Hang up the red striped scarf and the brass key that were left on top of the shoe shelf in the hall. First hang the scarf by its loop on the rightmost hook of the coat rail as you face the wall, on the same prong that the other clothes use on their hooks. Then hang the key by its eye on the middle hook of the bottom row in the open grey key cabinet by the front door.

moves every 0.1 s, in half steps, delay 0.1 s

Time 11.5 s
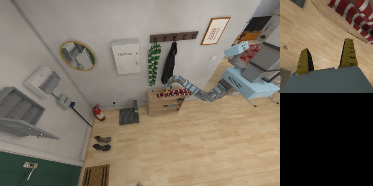C547 R602782521500600501557499582092e654725499

hold
B500496498
B500486492
B500472484
B500459478
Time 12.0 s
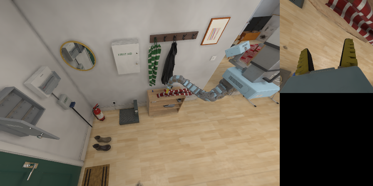C547 R608781524500600501559499581092e657725500

B501449473
B503443469
B504441467
B505442468
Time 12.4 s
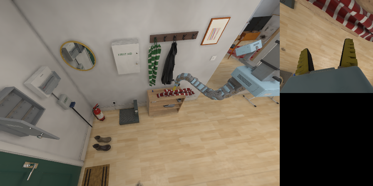C547 R647781539500600501567499575092e695725510

B506447471
B507455475
B506466480
B504479488
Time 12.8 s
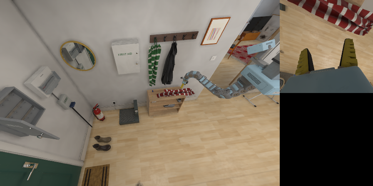C547 R676782550500600501572499569092e719725517

B502492495
hold
hold
hold
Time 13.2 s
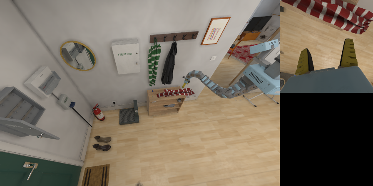C547 R681781551500600501573500568092e727725519

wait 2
R500502500
R500510500e500510500
R500522500e500522500
R500534500e500534500
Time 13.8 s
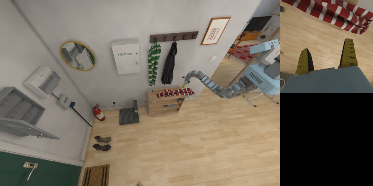C547 R681782551500600501573499568092e726726519

R500542500e500542500
R500550500e502548500
R500548500e502546500
R500542500e500540498
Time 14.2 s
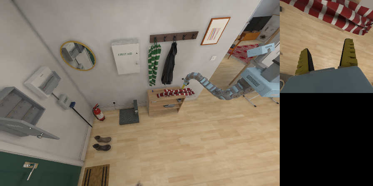C547 R681793552500600501573499568092e727737519

R500540498e500538498
R500540498e500540500
R500540502e500542502
R500538502e500540502
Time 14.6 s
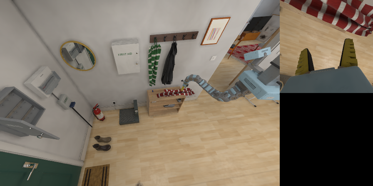C547 R681801551500600501573499568092e727744518

R500538500e500538500
R500540498e500538500
R500534500e500534500
R500532500e500534500
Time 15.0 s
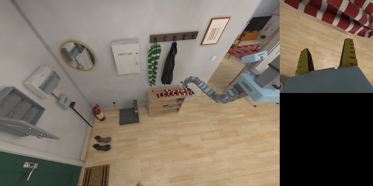C547 R681811551500600501573499568092e727755518

R500538500e500540500
R500544500e500544500
R500542500e500542500
R500538500e500538500
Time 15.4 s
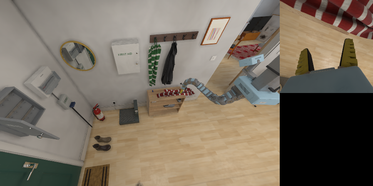C547 R681820551500600501573499568092e727764518

R500536500e500536500
R500528500e500532500
R500516500e500522500
hold
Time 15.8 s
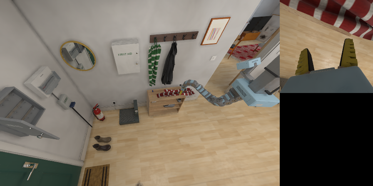C547 R681827551500600501573499568092e727770518

hold
hold
hold
hold
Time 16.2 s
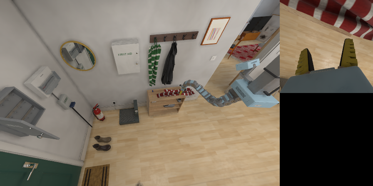C547 R681827551500600501573499568092e727771519

R508504503500504502500
R520506502502510504500
R538512502501518508500
R550518503501524510500e591532532
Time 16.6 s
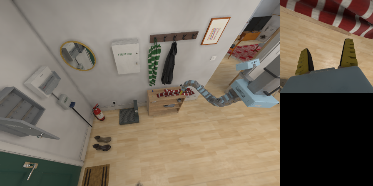C547 R684828552498600502577501564092e730771520

R556520504501528512500
R556518502500530514500
R558522500498530514500
R558520502498528514500
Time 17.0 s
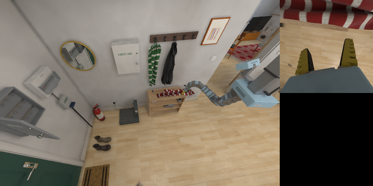C547 R696832552490599505588507546092e751776524

R558520504500530514500
R560518503500530514500
R562518505500532516500e580566487
R564520505500532516500
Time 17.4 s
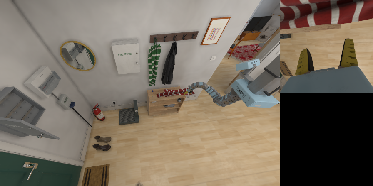C547 R709836553482598510596515526092e770779524

R566518505502536518500
R568522503500534516500e580534466
R560520507500532514500e570532463
R562522507500532514500e567534459
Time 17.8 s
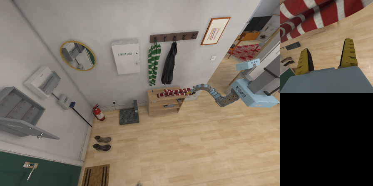C547 R723840553474595517597526501092e788790518

R562520505500532514500e563530455
R559520508498532514500
R559522512498530514500
R559522512498530514500
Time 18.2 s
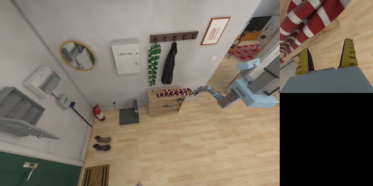C547 R739845555469592525590537475092e804797506

R557522514496530514500
R554522518496530514500
R552522520496530514500
R554524520495530513500
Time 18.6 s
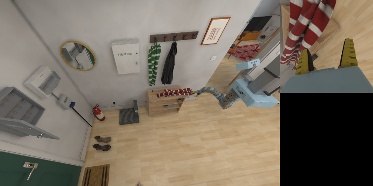C547 R749850559466589529579544457092e811799501

R550522524493530513500
R547522527493528513500
R547524531491528513497
R547524533489528513500
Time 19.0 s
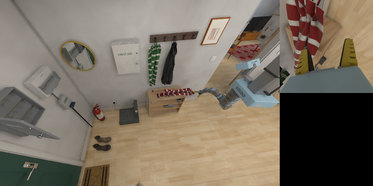C547 R761855564463588531562548438092e817803497

R540522537489528513496
R540526539487526513500
R540526543487526513500
R537526548484526514500
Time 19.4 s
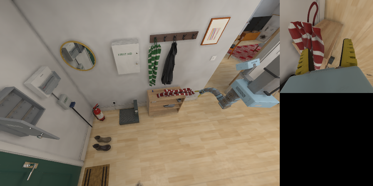C547 R771861572460587530542546422088e819807500

R535526548482526514497
R533526548482526514500
R533526550482524514500
R535526550483524512500
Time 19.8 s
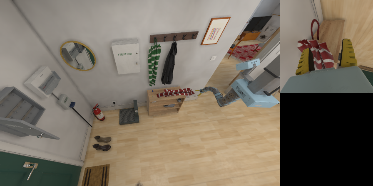C547 R779867583454585526519538410085e818810508

R533524550483526512497
R531524548485524512500
R526518541487520509500
R517512528491514505500
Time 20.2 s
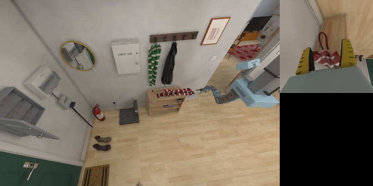C547 R786873594448582523499527404082e815809521

R507508513496508502500
R502502504
hold
hold
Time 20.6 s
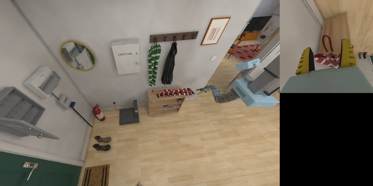C547 R788875596448582524493524403083e813807526

hold
hold
R494506501
R486514502
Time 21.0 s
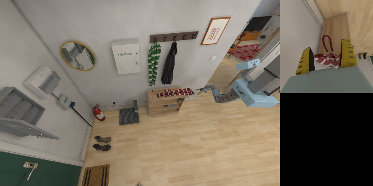C547 R788875596448582524494524403083e813806526

R473524505500500498500e479514506
R465534508e471520507
R461538510502500496500e465518508
R463538510502500496496
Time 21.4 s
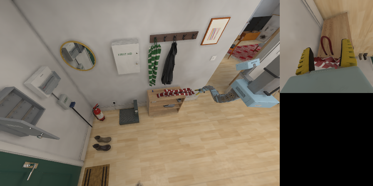C547 R780882598449583524494524403083e806810529

R471534507
R477530504
R487520505
R493510505
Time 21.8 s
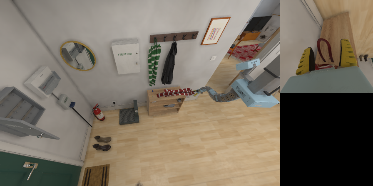C547 R775888599449583524494524403079e801811532

hold
hold
hold
R500500502500500500460
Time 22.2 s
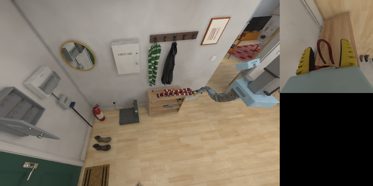C547 R775889600450583524494525403079e800811533

R500500502500500500460
R500500500500500500460
R500500498500500500460
R500500500500500500490
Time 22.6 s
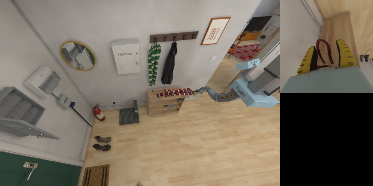C547 R774889600450583524494525403056e800810533

R500500500500500500490
R502500500500500500490
R500500498500500500490
R500500500
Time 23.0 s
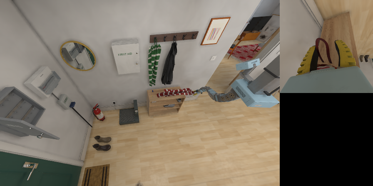C547 R775889600450583524494525403053e800811533

hold
hold
R502490502502500498500
R502478502504498498500
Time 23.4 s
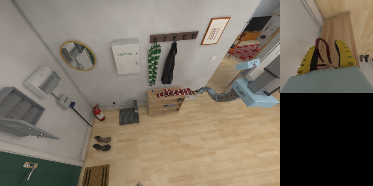C547 R775888600450583525495526404053e800811532

R500460500508494497500
R500442502513490495500
R502428504517488496500
R505414511519486494500
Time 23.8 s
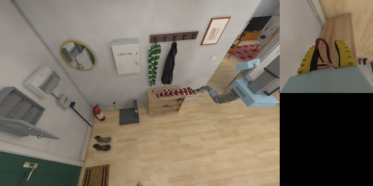C547 R775878600452583528501532405053e803811527

R507408511521484494500
R506402515523482494500
R508400517523480492500
R512398517525482493500
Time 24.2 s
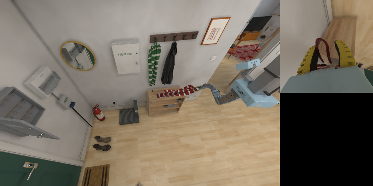C547 R776857603455581536515547413053e810805522

R512398515525482493500e531468495
R510398515523480490500e526468503
R510398517523480492500e525462507
R512396519525480493500
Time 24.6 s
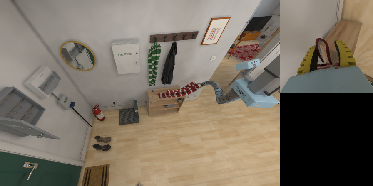C547 R778834606456578544530560426053e816797522

R514396518525482491500
R510394517525482491500
R508394517525482493500
R512396517523482492500
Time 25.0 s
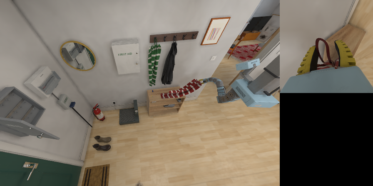C547 R780811609455572552544569443053e821787523

R512396517523480490500
R510394517525480491500
R508396515525482491500
R508398515525482491500
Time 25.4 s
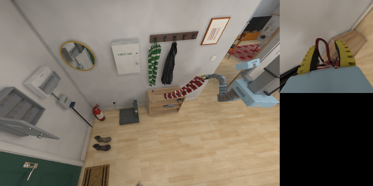C547 R783788612453566558557573463053e825776526

R508396517525482491500
R508400515525482491500
R509402513523484490500e509462527
R507410513521484492500
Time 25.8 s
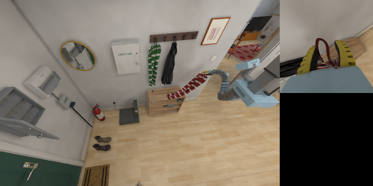C547 R785765615449559563566573485053e828765530

R505430511517488494500
R503460508510494497500
R500484502504496498500
hold
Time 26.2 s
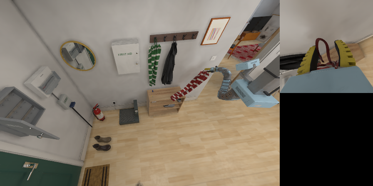C547 R785753617447554565570571498053e829758535

hold
hold
R502496500
R502488500e502488498
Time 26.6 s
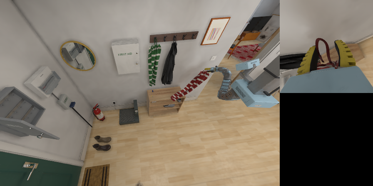C547 R786752617447554565570571499053e829757535

R500476500e500476500
R500464500e500464500
R500456500e500456500
R500448500e500452502
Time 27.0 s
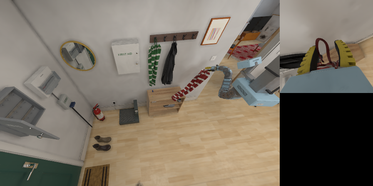C547 R786746617447554565570571499053e829752535

R500458502e500462502
R500462502e500462500
R500458500e500458498
R500462500e500460498
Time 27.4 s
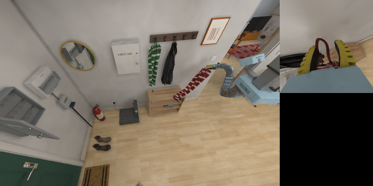C547 R786736617447554565570571499053e829743536

R500464500e500464498
R500468500e502468500
R500462500e502464500
R502458500e502458498
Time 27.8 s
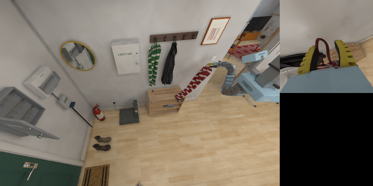C547 R786727617447554565570571499053e829732536

R500454500e500454498
R500464500e502464498
R500464500e500464500
R500460500500500502500e502460498
